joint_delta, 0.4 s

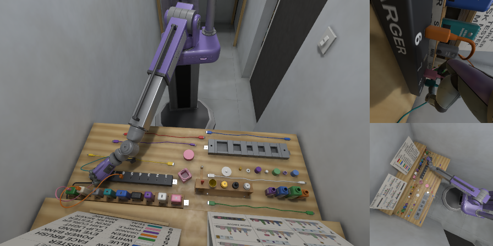R joints 26 70 239 -81 -36 26, 722 -491 46, -22 -85 -49, 96 -28 5, 0, tips 15 35 104, 19 60 104, 7 33 70, -8 29 64, -17 31 57. Torso joints 692. Base. Camera 1033 -67 891, -55 3 -83, 9 100 -2

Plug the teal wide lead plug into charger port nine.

R503495500500510502500t506522485i505479484m500500500r499500499l501500501 B500500500
